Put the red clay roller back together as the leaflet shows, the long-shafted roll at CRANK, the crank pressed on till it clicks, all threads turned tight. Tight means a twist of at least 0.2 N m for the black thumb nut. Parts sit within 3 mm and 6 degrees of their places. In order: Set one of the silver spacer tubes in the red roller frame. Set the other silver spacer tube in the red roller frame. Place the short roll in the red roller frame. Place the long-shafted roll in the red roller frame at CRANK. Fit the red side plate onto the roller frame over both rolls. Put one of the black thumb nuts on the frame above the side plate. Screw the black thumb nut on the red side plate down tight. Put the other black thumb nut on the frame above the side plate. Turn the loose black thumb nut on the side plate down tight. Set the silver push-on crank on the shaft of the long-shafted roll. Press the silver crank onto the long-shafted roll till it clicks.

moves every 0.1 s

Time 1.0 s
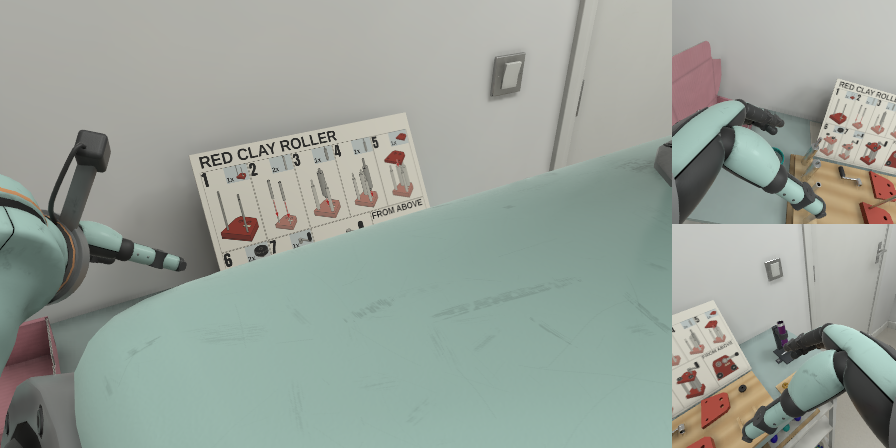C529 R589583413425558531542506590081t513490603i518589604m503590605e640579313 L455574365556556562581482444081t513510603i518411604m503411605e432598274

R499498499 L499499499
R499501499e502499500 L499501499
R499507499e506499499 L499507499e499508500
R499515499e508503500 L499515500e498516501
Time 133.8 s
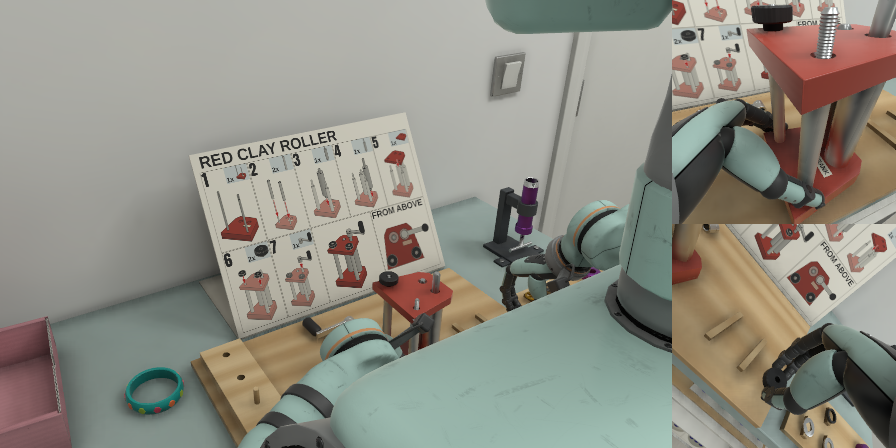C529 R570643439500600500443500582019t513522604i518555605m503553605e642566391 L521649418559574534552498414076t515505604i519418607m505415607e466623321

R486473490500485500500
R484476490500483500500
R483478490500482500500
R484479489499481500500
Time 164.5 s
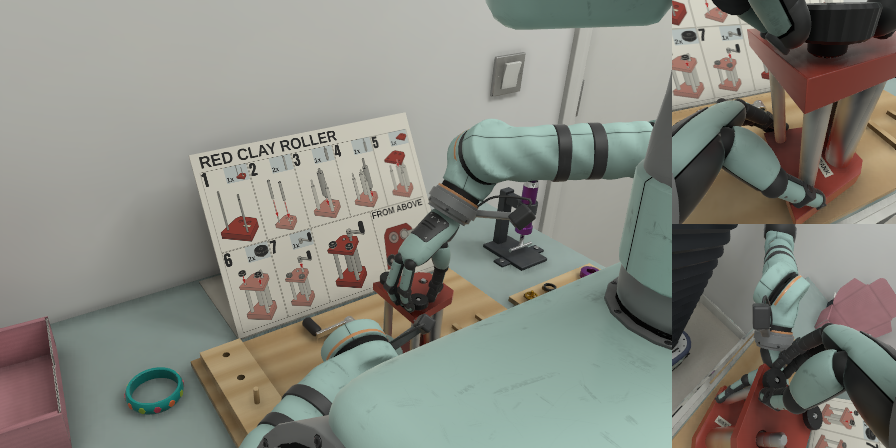C529 R526618410500600500414500450022t514520605i518555605m503555605e615568410 L521649418559574534552498414076t515506604i520419607m505416607e466623321

R499499499i500499500m500495500
R499499499t499504499i500498499m500500499
Rt500510498i499496498m500500499
R500499499500512500500i499495499
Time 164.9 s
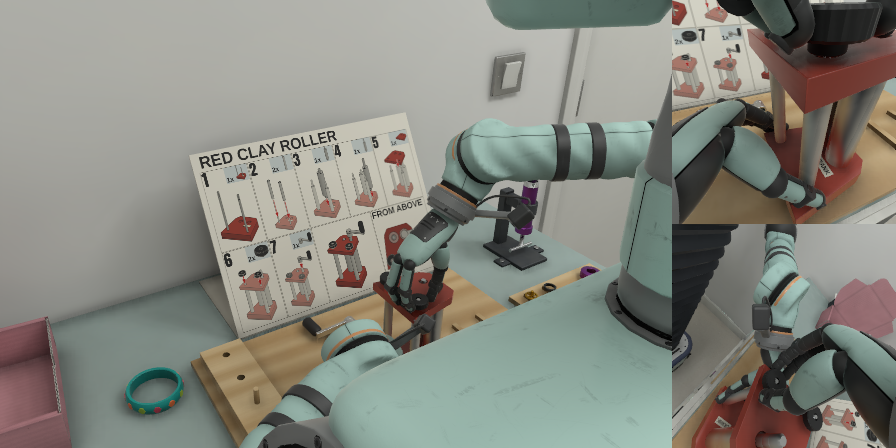C529 R525618410500600500414500450021t514520604i518554605m503554605e615568411 L521649418559574534552498415076t515506604i520419607m505416607e466623321

R500500500500534499500m500498499
R500500500500548499500i500495499
R499500499501551500500t500509498i500494498m500497499
R499500498501552500500t501510498i500492498m500496499
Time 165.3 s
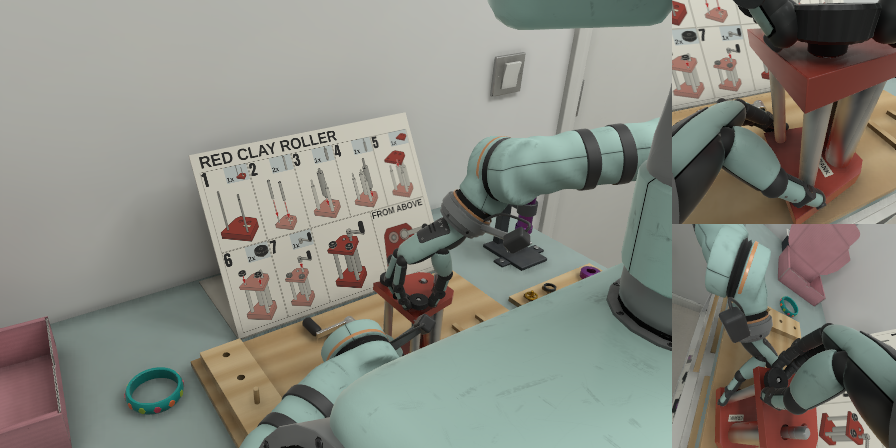C529 R525618409502600500401502511020t513522604i518554605m503554605e620563408 L521649418559574534552498415076t515506604i520419607m505416607e466622321

R499499499500553500500
R499499500501554501500i499493498
R499499500502554500500
R499499499501555499500t501505499i499496499m500498499
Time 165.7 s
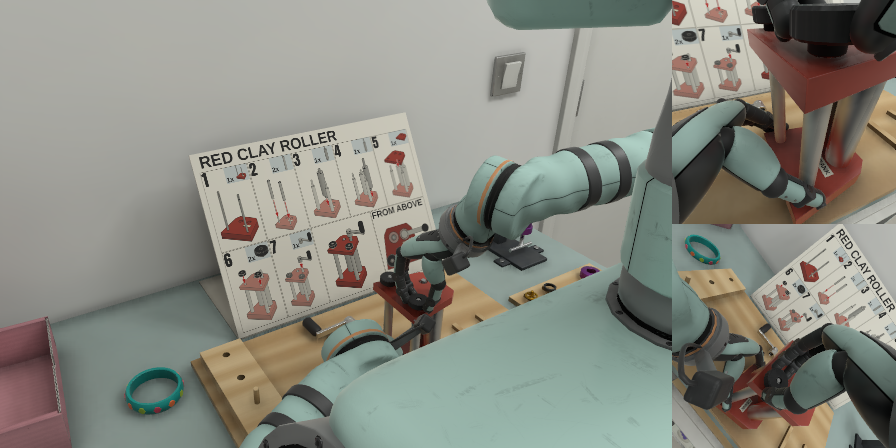C529 R525618410500600499440501580019t513522604i518553605m503554605e611567412 L521649418559574534552498415076t515506604i520419607m505416607e466623321

R499499499501554499500t500501500i500499500m500500499
R499499499502532499500t500499500i501500500m500501500
R499499498501489499500t500498500i501501500m500501500
R501499498500458499500t500498500i500502500m500502500
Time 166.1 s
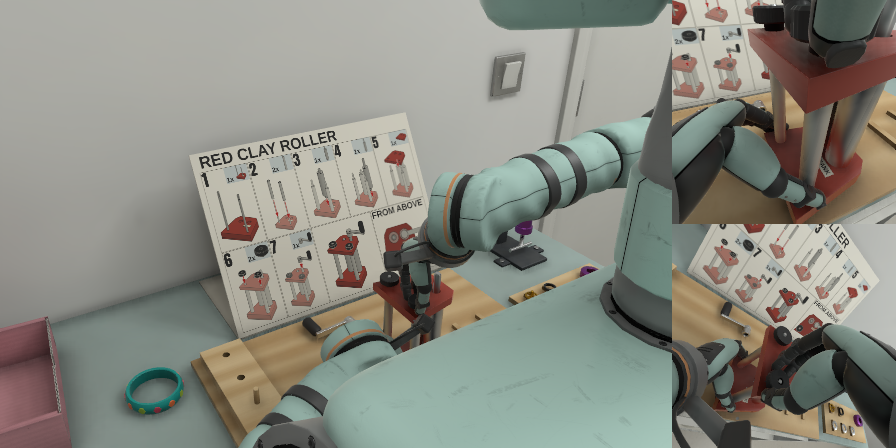C529 R525618410500600500474500597022t512521604i519555606m503556605e600568415 L521649418559573534552498414076t515506604i520419607m506416607e466623321

R503499499500448499500t500497500i500503500m500503500
R501499499500445500500t500496500i500507500m500505500
R500499499500444500500t500498500i499507499
R500498499500445500500i499504499
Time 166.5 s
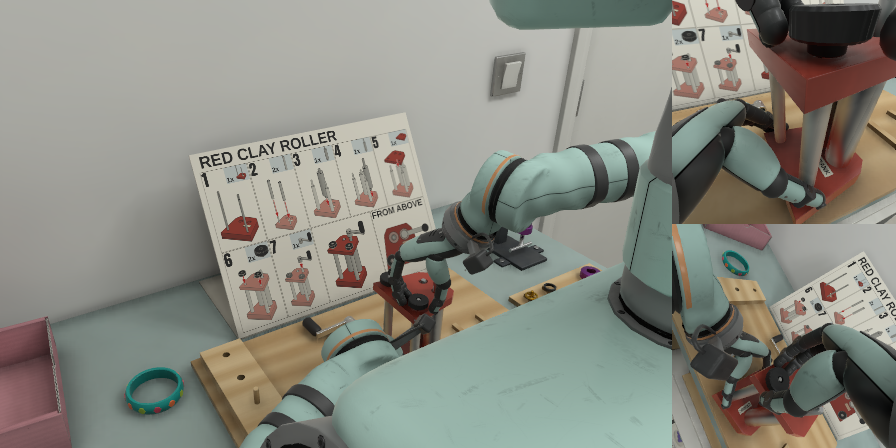C529 R526618409502600500412502547031t512517604i518561606m503561605e618566409 L521649418559574534552498415076t515506604i520419607m505416607e466623321

R500498500499446501500i499501500m501501500
R499498501499446502500t501506500i500496500m501495500
R499498501499446502500
R498497500499466501500i500495500m500495500
